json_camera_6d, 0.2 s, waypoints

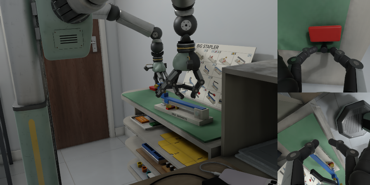R 169 5 965, 7 97 25, -100 8 -2, 21, tips 0 -20 145, 23 102 129, 0 19 146, -23 100 131. L 127 -42 1688, 8 97 22, -39 -17 90, 28, tips 0 24 145, 23 -102 129, 0 -22 147, -23 -102 129. Base. Camera 1203, -6 -97 -25
{"right": {"position": [0.169, 0.005, 0.965], "rotation": [0.036, 0.245, -0.969, -0.997, 0.078, -0.017], "gripper": 0.021, "thumb": [0.000, -0.020, 0.145], "index": [0.023, 0.102, 0.129], "middle": [0.000, 0.019, 0.146], "ring": [-0.023, 0.100, 0.131]}, "left": {"position": [0.127, -0.042, 1.688], "rotation": [-0.917, 0.159, -0.365, -0.390, -0.173, 0.905], "gripper": 0.028, "thumb": [0.000, 0.024, 0.145], "index": [0.023, -0.102, 0.129], "middle": [0.000, -0.022, 0.147], "ring": [-0.023, -0.102, 0.129]}, "base": [0.000, 0.000, 0.000]}

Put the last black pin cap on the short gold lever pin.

{"right": {"position": [0.169, 0.005, 0.965], "rotation": [0.036, 0.245, -0.969, -0.997, 0.078, -0.017], "gripper": 0.022, "thumb": [0.000, -0.021, 0.145], "index": [0.023, 0.102, 0.129], "middle": [0.000, 0.019, 0.147], "ring": [-0.023, 0.103, 0.128]}, "left": {"position": [0.126, -0.040, 1.689], "rotation": [-0.917, 0.161, -0.365, -0.390, -0.173, 0.904], "gripper": 0.028, "thumb": [0.000, 0.024, 0.144], "index": [0.023, -0.102, 0.129], "middle": [0.000, -0.022, 0.147], "ring": [-0.023, -0.102, 0.129]}, "base": [0.000, 0.000, 0.000]}
